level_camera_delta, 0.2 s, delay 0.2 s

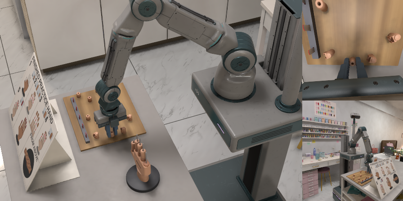R -168 1435 1252, -1 100 0, 90 1 43, 16. Base. Camera 1470, -1 71 70, 100 1 0

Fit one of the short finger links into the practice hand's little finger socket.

R510423484500500500493 B500500500
